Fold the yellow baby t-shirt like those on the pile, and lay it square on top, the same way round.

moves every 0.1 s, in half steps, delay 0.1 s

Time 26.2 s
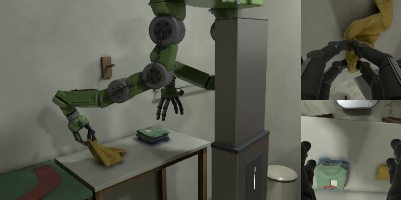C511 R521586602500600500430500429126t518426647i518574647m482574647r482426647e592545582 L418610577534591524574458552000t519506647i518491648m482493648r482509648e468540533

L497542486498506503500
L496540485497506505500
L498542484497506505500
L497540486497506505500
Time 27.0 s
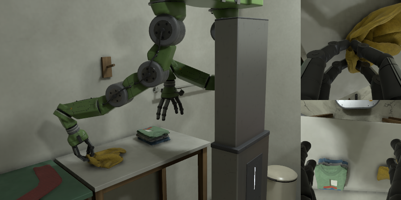C511 R521586602500600500430500429126t518426647i518574647m482574647r482426647e592546582 L416628571531594517581465547000t519506647i518491648m482493648r482509648e466544533

Lt500526500i500476499m500474499r500524499
Lt500530501i500470500m500469500r500529500
Lt500524501i500473501m500472501r500527501
Lt500509500i500488500m500488500r500512500
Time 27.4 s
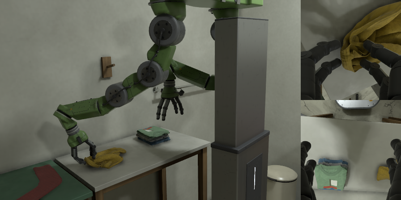C511 R521586602500600500430500429126t518426647i518574647m482574647r482426647e592545582 L416628571530594517581465547045t519532647i518470647m482470647r482529647e465545533

Lt500501500i500497500m500497500r500503500
Lt500499500m500501500
Li500501500
hold
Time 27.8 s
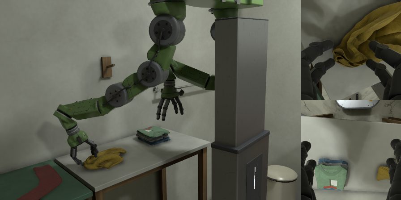C511 R521586602500600500430500429126t518426647i518574647m482574647r482426647e592545582 L416628571530594517581465547056t519536647i518464647m482464647r482536647e465545533

hold
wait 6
L503490502499506504500
L505480503498512506500
L505468503498520511500
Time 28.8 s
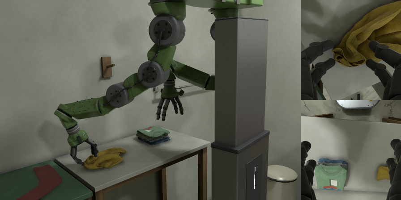C511 R521586602500600500430500429126t518426647i518574647m482574647r482426647e592545582 L416627571529594516583467545056t519536647i518464647m482464646r482536647e466545533

L507460504497526512500
L508456506496530514500
L508456506496530514500
L507458504496530514500
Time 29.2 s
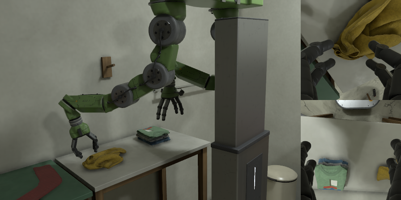C511 R521586602500600500430500429126t518426647i518574647m482574647r482426647e592545582 L417620571523597510592475531056t519536647i518464647m482464646r482536647e471546534

L506460506497530512500
L509466508498532511500
L511474512497534508500
L515486517498536506500
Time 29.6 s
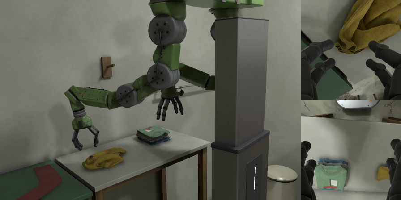C511 R521586602500600500430500429126t518426647i518574647m482574647r482426647e592545582 L418612573515599502599485507056t519536647i518464647m482464646r482536647e476546534

L517494521501536506500
L520498521502538504500
L519498522502540504500
L519498522502540504500
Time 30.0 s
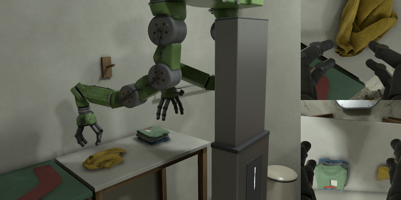C511 R521586602500600500430500429126t518426647i518574647m482574647r482426647e592545582 L421610577511599499597489480056t519536647i518464647m482464646r482536647e479547536

L520498521503538502500
L520498521503538502500
L519496522502540504500
L519496522502540504500
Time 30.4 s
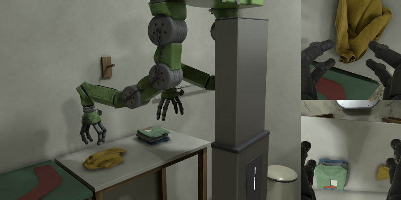C511 R521586602500600500430500429126t518426647i518574647m482574647r482426647e592545582 L425610582508600498588492452056t519536647i518464647m482464646r482536647e482548537

L519496522502538504500
L519498522504538505500
L517498521504538505500
L518498519502540504500
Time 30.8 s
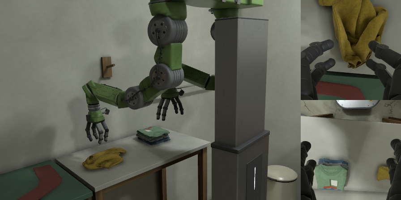C511 R521586602500600500430500429126t518426647i518574647m482574647r482426647e592545582 L428610587504600498570496429056t519536647i518464647m482464646r482536647e485549539

L520496521503540502500
L519496522503538502500
L517498521502538504500
L516500523502538504500
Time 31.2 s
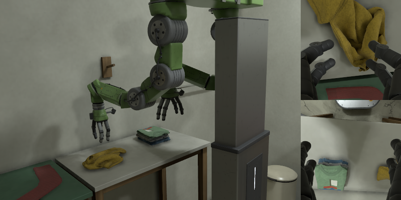C511 R521586602500600500430500429126t518426647i518574647m482574647r482426647e592545582 L432609592502600499547499412056t519536647i518464647m482464646r482536647e487550539

L517502521502538501500
L516504523502536501500
L515506524500534500500
L515506524500534500500
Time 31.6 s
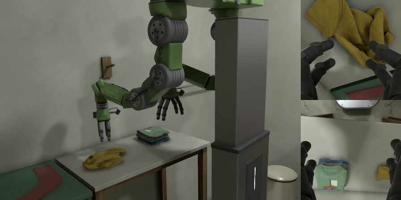C511 R521586602500600500430500429126t518426647i518574647m482574647r482426647e592545582 L435610597500600500522500402056t519536647i518464647m482464646r482536647e488551541

L515506524500534500500
L513506523500534500500
L513506523500534500500
L515506524502534501500
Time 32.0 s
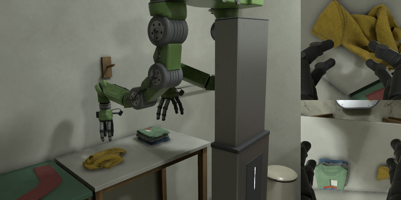C511 R521586602500600500430500429126t518426647i518574647m482574647r482426647e592546582 L438612602500600499496499400056t519536647i518464647m482464646r482536647e488551544

L515508524502534501500
L515506524500534500500
L513506523500534500500
L513506523500534500500
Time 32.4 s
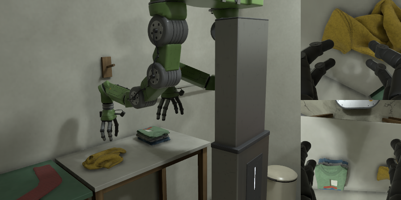C511 R521586602500600500430500429126t518426647i518574647m482574647r482426647e592545582 L441614608500600499471499404056t519536647i518464647m482464646r482536647e488551547

L513508523500534500500
L515506524503534499500
L515506524501534498500
L515506524500534500500
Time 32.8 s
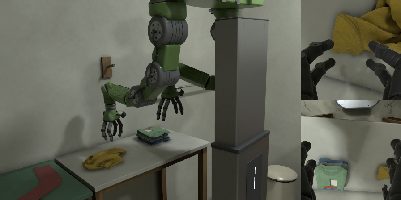C511 R521586602500600500430500429126t518426647i518574647m482574647r482426647e592545582 L443616613500600500448500415056t519536647i518464647m482464646r482536647e488550550

L513506523502534501500
L513508523502534501500
L513506523500532500500
L512504518500526500500
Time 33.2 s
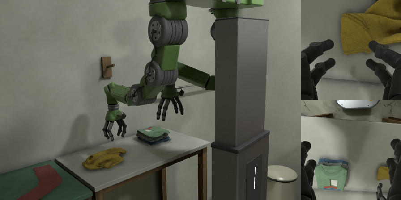C511 R521586602500600500430500429126t518426647i518574647m482574647r482426647e592545582 L446617618500600500428500430056t519536647i518464647m482464646r482536647e488549554

L508504513500520500500
L504502505
L502498501502504501500
hold
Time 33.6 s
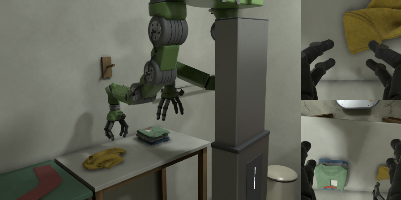C511 R521586602500600500430500429126t518426647i518574647m482574647r482426647e592545582 L447618621500600499421500439056t519536647i518464647m482464646r482536647e488548556

hold
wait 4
L501498496
hold
hold
